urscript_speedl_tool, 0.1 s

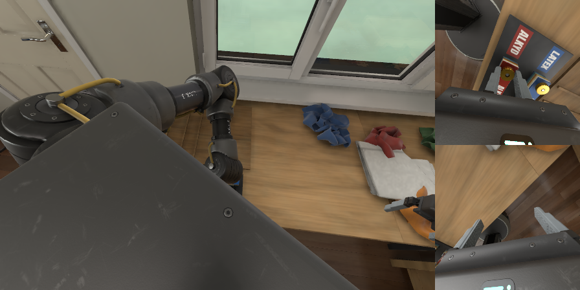R 574 563 62, 0 100 0, 77 0 -64, 110. L -41 696 163, 0 100 0, -12 0 99, 29. Head 40 60. Camera 1494, 0 87 50, 100 0 0

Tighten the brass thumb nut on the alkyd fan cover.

speedl(in_tool([0.000, 0.000, 0.000, 0.00, 0.00, 0.00]), a=5) # right
rq_move(0) # right
speedl(in_tool([0.003, 0.003, 0.001, -0.01, 0.00, 2.20]), a=5) # left
rq_move(211) # left
set_head([0.00, 0.00])
